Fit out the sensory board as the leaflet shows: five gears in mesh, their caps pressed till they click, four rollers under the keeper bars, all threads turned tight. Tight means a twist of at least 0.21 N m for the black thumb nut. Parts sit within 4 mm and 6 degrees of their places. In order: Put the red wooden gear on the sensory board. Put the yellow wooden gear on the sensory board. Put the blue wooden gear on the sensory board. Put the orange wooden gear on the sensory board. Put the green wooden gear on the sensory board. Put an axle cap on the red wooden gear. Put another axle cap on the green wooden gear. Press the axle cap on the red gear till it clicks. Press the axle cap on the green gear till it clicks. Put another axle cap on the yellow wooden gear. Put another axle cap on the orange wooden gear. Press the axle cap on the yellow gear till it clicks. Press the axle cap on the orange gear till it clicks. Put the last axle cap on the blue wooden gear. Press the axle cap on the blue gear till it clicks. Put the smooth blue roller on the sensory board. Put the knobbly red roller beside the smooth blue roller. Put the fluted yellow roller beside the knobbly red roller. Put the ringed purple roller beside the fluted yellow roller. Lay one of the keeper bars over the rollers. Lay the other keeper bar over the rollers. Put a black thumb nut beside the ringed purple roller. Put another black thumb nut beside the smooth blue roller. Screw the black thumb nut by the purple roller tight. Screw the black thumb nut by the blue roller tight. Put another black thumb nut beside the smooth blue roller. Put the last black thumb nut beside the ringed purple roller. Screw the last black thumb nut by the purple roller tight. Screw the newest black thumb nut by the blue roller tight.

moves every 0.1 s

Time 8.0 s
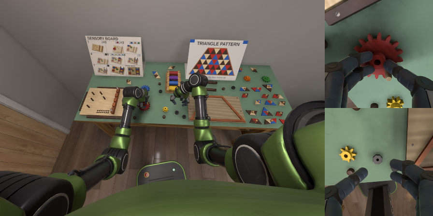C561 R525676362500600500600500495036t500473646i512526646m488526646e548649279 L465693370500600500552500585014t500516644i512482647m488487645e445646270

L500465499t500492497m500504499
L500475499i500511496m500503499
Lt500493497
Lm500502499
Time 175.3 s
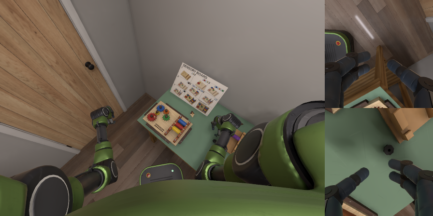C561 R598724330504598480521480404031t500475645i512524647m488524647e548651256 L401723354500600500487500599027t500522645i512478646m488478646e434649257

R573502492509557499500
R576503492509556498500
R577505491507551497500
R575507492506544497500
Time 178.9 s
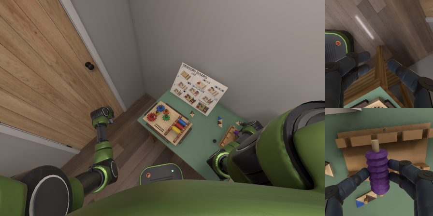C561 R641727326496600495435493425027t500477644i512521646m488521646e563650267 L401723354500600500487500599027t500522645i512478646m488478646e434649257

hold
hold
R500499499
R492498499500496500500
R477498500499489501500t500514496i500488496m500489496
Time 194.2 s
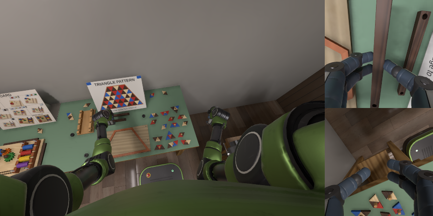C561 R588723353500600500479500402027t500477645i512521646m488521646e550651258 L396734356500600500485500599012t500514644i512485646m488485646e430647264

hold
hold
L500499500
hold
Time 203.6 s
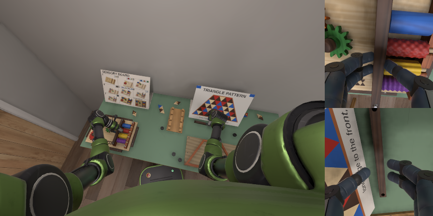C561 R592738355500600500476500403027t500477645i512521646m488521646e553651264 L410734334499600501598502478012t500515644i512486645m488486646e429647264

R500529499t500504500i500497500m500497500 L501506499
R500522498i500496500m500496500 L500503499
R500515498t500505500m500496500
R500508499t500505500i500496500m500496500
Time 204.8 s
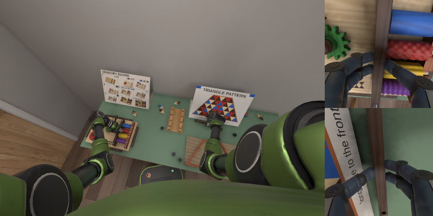C561 R592741355500600500476500403013t500486644i512516646m488516646e553651266 L410736333499600501598502478012t500515644i512486645m488486646e428647264

R500465499t500515494i500486495
R500475499
hold
hold
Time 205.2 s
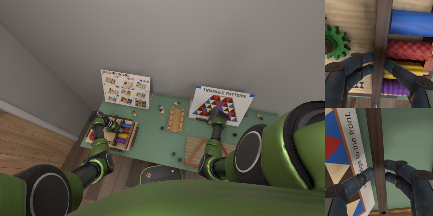C561 R592732355500600500476500403013t500486644i512515646m488515646e552651263 L410736334499600501598502478012t500515644i512486645m488486646e428647265

R500499499
hold
Rt500514494i500488495m500487495
R494494498500499500500 Lt500492498i500507498m500507498
R483484497500496500500 Lt500499500i500501500m500501500
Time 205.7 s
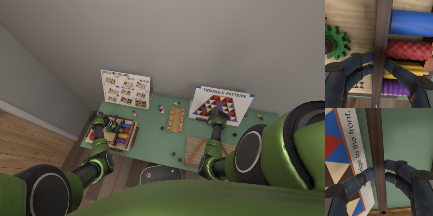C561 R591731354500600500477500403013t500486644i512515646m488515646e552651262 L410736334499600501598502478013t500516645i512485646m488486646e428647264

R465479494500492500500 Lt500501500i500499500m500499500
R446479492500488500500 Lt500503500i500497500m500497500
R431486488500484500500
R423490487500480500500
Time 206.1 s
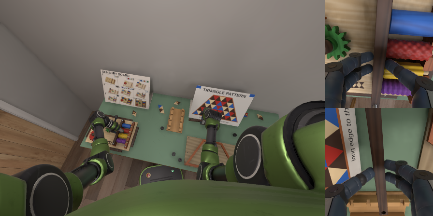C561 R573725352501600500491500400013t500486644i512515646m488515646e549651254 L410736334499600501598502478019t500518645i512483646m488483646e428647264

R420494486500478500500
R419496487500476501500
R419497487500474501500 L500493498500499500500
R419498487500473502500 L500482497500498500500
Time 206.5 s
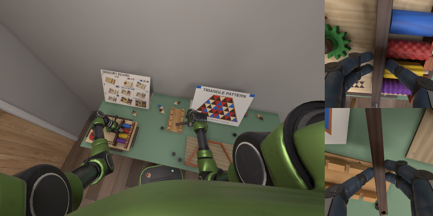C561 R546724348501600500519500402013t500486644i512515646m488515646e549651246 L410735333499600501598502479019t500519645i512482646m488482646e429647264

R419499487500472501500 L498470490500489500500m500499500
R418499487500471501500 L496462479500475499500t500501500i500499500m500498500
R418499487500470501500 L493463466500461499500t500509500i500491500m500491500
R418499487500470502500 L492472457499453499500
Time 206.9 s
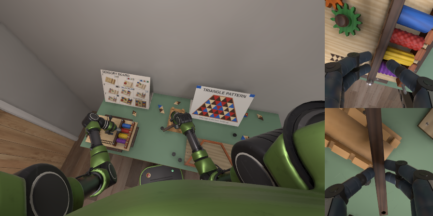C561 R518724344502600500551499414013t500486644i512515646m488515646e553651247 L409723326499600501600501508028t500523645i512478646m488478646e433650253

R418499486500470502500 L491483452499449499500
R418500487500470502500 L490492449500449499500
R418500487499471501500 L490497451500455499500
R418500488499472501500 L492499455500467499500
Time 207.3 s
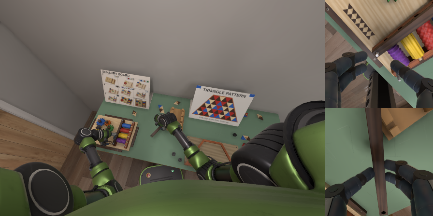C561 R491724340501600500577499436013t500486644i512515646m488515646e551651256 L405721310500600500580500560037t500528645i512473646m488474646e444651236

R418500488499473501500 L494500467500480500500
R418500488500474501500 L497500481
R418500488500476501500 L499500492
R418500488500478501500
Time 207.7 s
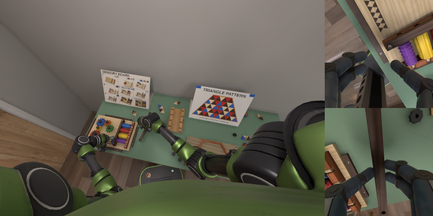C561 R463724336501600501592499461013t500486644i512515646m488515646e540650267 L404721304500600500572500570037t500528645i512473646m488473646e450650230

R419500487499481501500 L500500498500500500500
R421500487499484501500
R429501489499488502500 L501499499
R440503490500493502500t500513495i500487495
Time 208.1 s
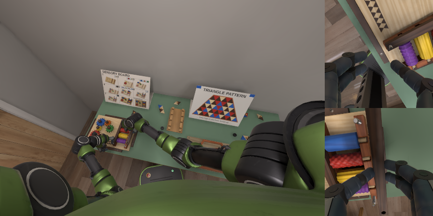C561 R438725332501600500598499478013t500486644i512515646m488515646e523645278 L404721304501600500572500570037t500528645i512473646m488473646e450650230

R459504493
R478502496
hold
R499499499
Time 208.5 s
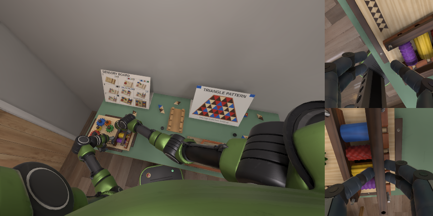C561 R429726331500600500598500480013t500486644i512515646m488515646e515641281 L404721304501600500572500570037t500528645i512473646m488473646e450650230

hold
hold
R507502498500500497500
R512504497499500495500
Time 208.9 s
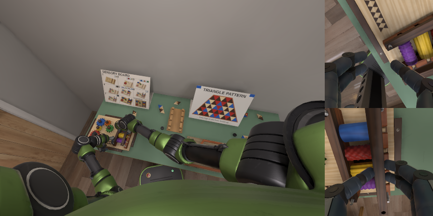C561 R430726330501600500598499480013t500486644i512515646m488515646e514641281 L404721304501600500572500570037t500528645i512473646m488473646e450650230

R512504496499500495500
R508504498
R504504498
R502505499
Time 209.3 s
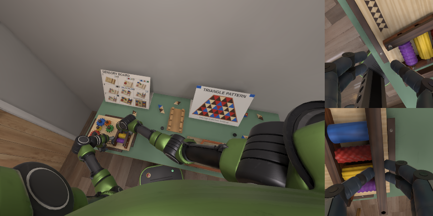C561 R433728330505600499598495480013t500486644i512515646m488515646e514641281 L404721304501600500572500570037t500528645i512473646m488473646e450650230

R501506499
R500506500
R501504499
hold
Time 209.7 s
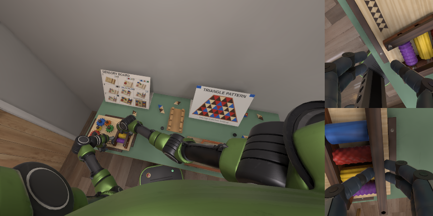C561 R433730330505600499598495480013t500486644i512515646m488515646e514640282 L404721304501600500572500570037t500528645i512473646m488473646e450650230

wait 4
R502499500
L502499499
hold
hold
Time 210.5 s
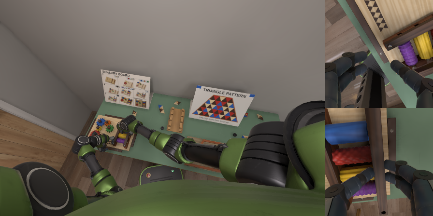C561 R433730330505600499598495480013t500486644i512515646m488515646e514641282 L404721304501600500572500570037t500528645i512473646m488473646e450650230

hold
R501504499
R501508499
R501512499t500512496
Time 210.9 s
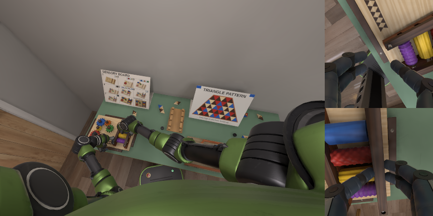C561 R433732330505600499598495480013t500485644i512515646m488515646e513640282 L405721304501600500572500570037t500528645i512473646m488473646e450650230

R501511500
R501509500
R501506500
R501503499i500489495m500489495
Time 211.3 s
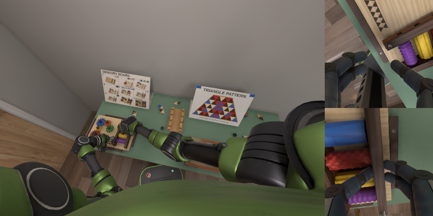C561 R433735330505600499598495480013t500485645i512514646m488514646e511639284 L405721304501600500572500570037t500528645i512473646m488473646e450650230

Rt500512496i500490496
Rt500511496
Rm500490496
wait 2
Rt500506498i500495498m500495498
Rt500499500i500499500m500499500
Rt500498500i500501500m500501500
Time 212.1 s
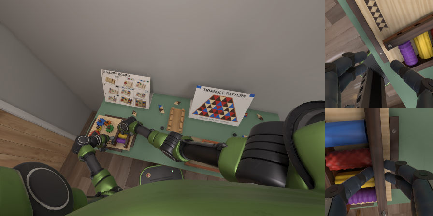C561 R433735330505600499598495480014t500484645i512515646m488515646e511639284 L404721304501600500572500570037t500528645i512473646m488473646e450650230

Rt500497500i500503500m500503500
Rt500498500i500503500m500503500
Rt500498500
Ri500501500m500501500
hold
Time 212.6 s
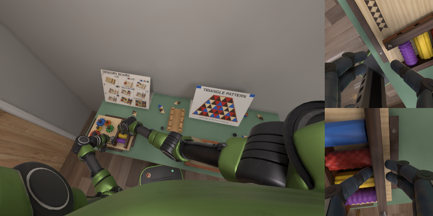C561 R433736330505600499598495480021t500481645i512518646m488518646e511639284 L405721304501600500572500570037t500528645i512473646m488473646e450650230

R503492500
R508479501500501500500
R522470505500504500500t500499500i500501500m500501500 L507499504500504500500
R544470509500508500500 L518499513500511501500
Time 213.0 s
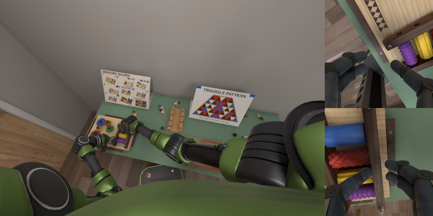C561 R435730330505600499598495479021t500480645i512518646m488518646e516641281 L405721304501600500572500569037t500528645i512473646m488473646e450650230

R564477514500512500500t500492500i500509500m500508500 L535499523500521501500
R577486518500515500500 L551499532500530501500
R582492519500517500500i500507501m500507501 L564499535500536501500
R583496520500519500500 L572499534500539501500
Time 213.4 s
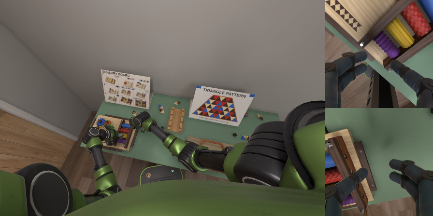C561 R457724336504600498593496464036t500473645i512526646m488525646e533648273 L419721314499600499589501545037t500528645i512473646m488473646e445651232

R582498519500520500500 L577499528500539500500
R582499519501521500500m500501500 L579499521500539500500
R583499518501523500500 L581499514500538499500
R583500518501524500500 L582499507500538499500
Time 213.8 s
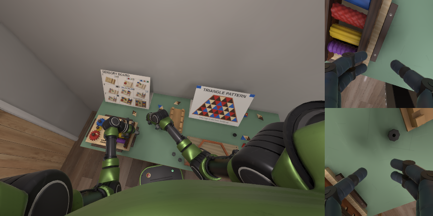C561 R485724343502600498582497442038t500472645i512527647m488527647e546651263 L445721322497600500600503501037t500528645i512473646m488473646e441651237

R584500516501525500500 L583499500500537499500
R584500514501526499500 L583498494500536499500
R584500510500526499500 L582499487500536499500
R584500507500527499500 L580499481500535498500
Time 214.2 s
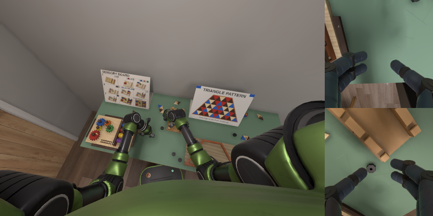C561 R512723348501600498561497421038t500472645i512527647m488527647e550651255 L472720321497600501591503459037t500528645i512473646m488473646e441651244

R584500505501527499500 L578500473499535498500
R584500502501528499500 L576501468499534498500
R585500499501527499500 L573501462499534498500
R585500497501527499500 L570502457499533498500
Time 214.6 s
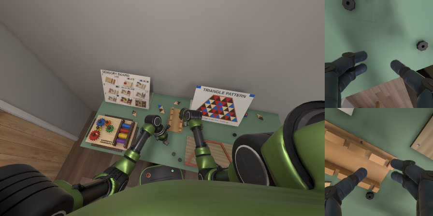C561 R540723349500600498534498406038t500472645i512527647m488527647e550651249 L498721312498600501568502426037t500528645i512473646m488473646e446651249

R585500494501527499500 L566503451499532498500
R584501491501527499500 L562506446499532499500
R583500488501526499500 L556511444499531499500
R583500486500525498500 L550518444499529499500
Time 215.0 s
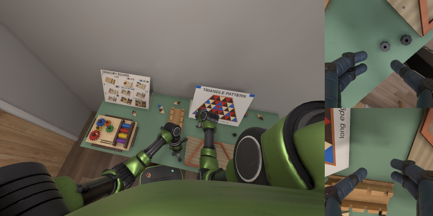C561 R569724347499600499503499400038t500472645i512527647m488527647e547651248 L519723295499600501536502407037t500528645i512473646m488473646e453650252

R583500484500524498500 L538526453498523499500
R583500482500524498500 L523534469499514499500
R582501481500522499500 L510531485499507499500
R582501481500521499500 L502520495
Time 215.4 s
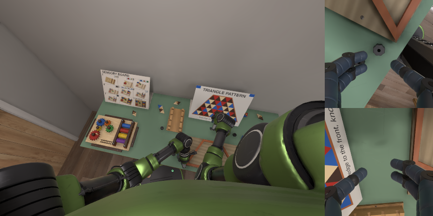C561 R596724342499600499476499403038t500472645i512527647m488527647e547651254 L529733283499600500516501401037t500528645i512473646m488473646e460648254

R582502481500519499500
R582503481500518498500
R581507481500516498500
R577513482500513498500
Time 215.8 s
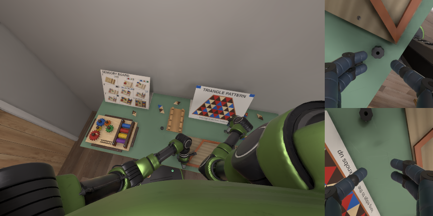C561 R624725336499600500456499410038t500472645i512527647m488527647e555651262 L530735282500600500515500401037t500528645i512473646m488473646e461648254

R567520484500509499500
R552527487500505499500
R533525491
R516515495
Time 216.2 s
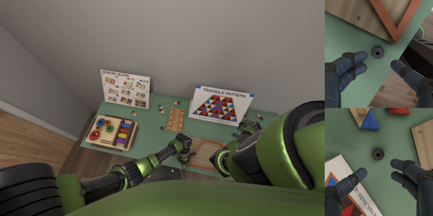C561 R643733331499600500449499414038t500472645i512527647m488527647e567649270 L529735282500600500515500401037t500528645i512473646m488473646e460648254

hold
hold
R499499499
hold
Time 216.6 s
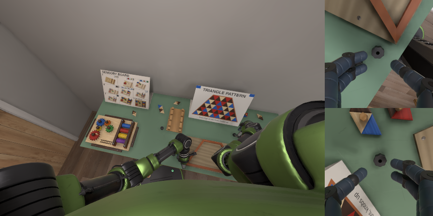C561 R645735331500600500449500414038t500472645i512527647m488527647e568648271 L529735282500600500515500401037t500528645i512473646m488473646e461648254

R500500499
hold
L499500499
hold
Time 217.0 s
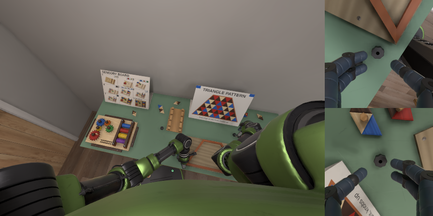C561 R645735331500600500449500414038t500472645i512527647m488527647e568648271 L529735282500600500515500401037t500528645i512473646m488473646e460648254

hold
R498510498 L498512499
R497522498 L498523500
R497529498 L498530500
R498527499t500504500i500495500m500495500 L499528500t500497500i500503500m500504500
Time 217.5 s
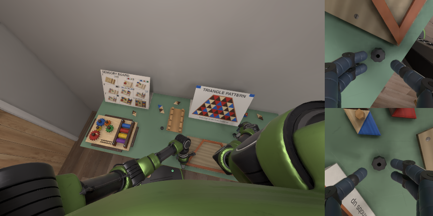C561 R644741331500600500449500414038t500472645i512527647m488527647e571648272 L529741283500600500515500401037t500528645i512473646m488473646e463647256

R499520500t500505500i500494500 L499522499t500491500i500509500
R499514499t500505500i500494500m500495500 L499515499t500494500m500504500
R499507499t500505500i500494500m500495500 L499508498i500504500m500504500
Rt500505500m500495500 Lt500497500i500503500m500504500
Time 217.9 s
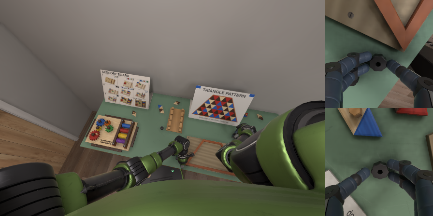C561 R644747331500600500449500414027t500477645i512521647m488522647e573646274 L529747283500600500515500401025t500521645i512480646m488478646e466646258

Rt500503499i500497499m500497499 L499501498m500504500
Rt500510496i500491497m500492497 Lt500497499m500502499
Rt500516493i500486494m500488495 Lt500488495i500509497m500509497
R500498499t500515494i500487495m500489496 L499499499t500481491i500516494m500515494
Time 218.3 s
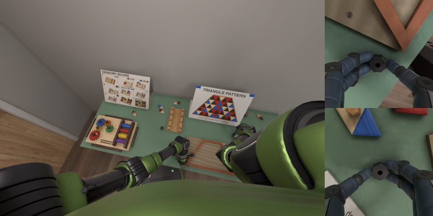C561 R644747331500600500449500414021t500481644i512519647m488518646e574646274 L529748282500600500515500401021t500519644i512481646m488480646e466646258

R500494499i500487495 L499495499t500483492i500515494m500514495
R499488499t500509497i500490497m500493498 L499489499t500484494m500514495
R499478499t500510497i500489497 L499479499t500485495i500515495
R499469499 L499470500i500516494m500515495
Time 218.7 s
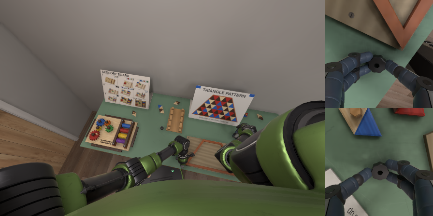C561 R644744331500600500449500414021t500481644i512519647m488518646e571647273 L529745282500600500515500401019t500517643i512482646m488481646e464646256

R499463499 L499464499
R499465498 L499465499i500514495m500513496
R499475499 L499475499t500485494i500513495m500512496
Lt500486495i500512496
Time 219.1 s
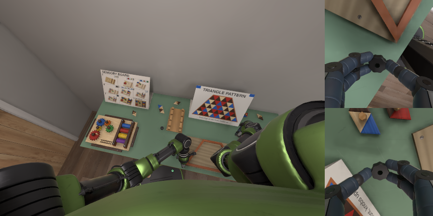C561 R644733331500600500449500414021t500481644i512519647m488518646e567649270 L529733283500600500515500401019t500518644i512483646m488481646e460648253

Lt500487495m500511496
Rt500509497i500490496
Lt500488496
Li500511496m500510497
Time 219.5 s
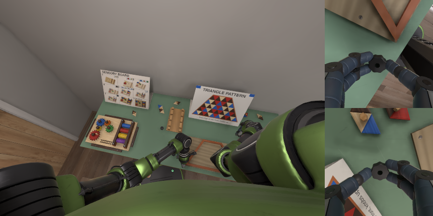C561 R644732331500600500449500414021t500481644i512519646m488518646e567649270 L529733283500600500515500401019t500518644i512482646m488481646e459648253

hold
hold
R498498499 L499500498t500488496
hold
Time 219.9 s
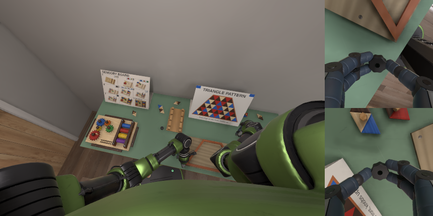C561 R644732331500600500449500414021t500481644i512519646m488518646e567649270 L529733283500600500515500401019t500518644i512482646m488481646e459648253

Lt500489496
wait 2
R489488500500495500500 L492488503500496500500
R476478501500490500500 L482478508500490500500
R456473504500482500500 L466472518500482499500
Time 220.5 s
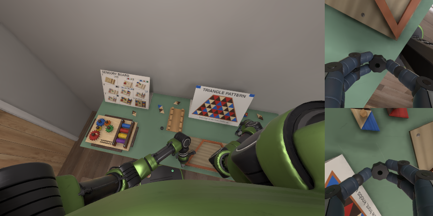C561 R640729331500600500453500412021t500481644i512519646m488518646e564649268 L526730283500600500519500402019t500518644i512482646m488481646e456649252

R440475505500476500500t500511497i500489496m500492498 L450476526500475499500
R428482506500469500500t500513496i500487496m500491498 L439483532500468500500
R423489507501464500500t500514495i500486495m500490497 L434489535500463500500
R422494508500460500500t500515494 L433493537501459501500
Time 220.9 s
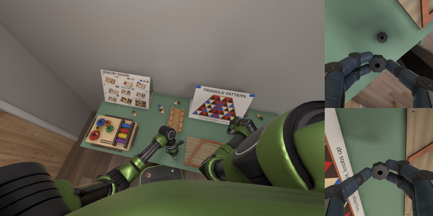C561 R619723334501600500483500401020t500481645i512519646m488518646e552651260 L509723294501600499550499414019t500518644i512482646m488481646e445651245

R422497509500457501500t500513495 L433495537501456501500
R421498509500455501500t500512496i500487496m500491497 L432497537501453501500
R420499508500452501500 L432498537500451501500
R419499506500450501500 L431499537500450501500
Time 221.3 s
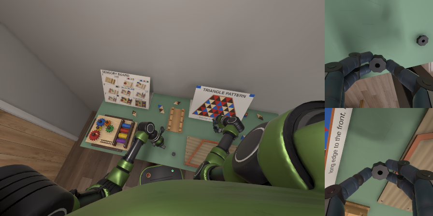C561 R593722337501600500534499406020t500481644i512519646m488518646e546651253 L487722307501600499587499451019t500518644i512482646m488481646e439651236

R419500504500448501500t500511496m500492497 L431499538501450501500
R419500501500447502500 L431500538501450501500
R420500499500446502500i500488496 L432500538501451501500
R420500496500445502500 L432500538501452501500
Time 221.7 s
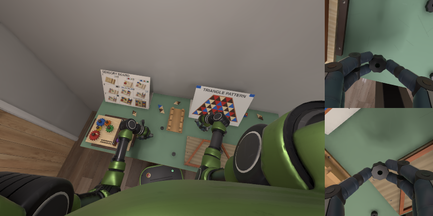C561 R566722338502600500582499443020t500481644i512519646m488518646e546651250 L464722320501600499600499507019t500518644i512482646m488481646e440651234

R420500493500444501500t500510497 L432500538501455501500
R420500489500444501500 L431500537501458501500
R420500486499445501500 L431500537500462501500
R421500483499446502500 L433500537500467501500
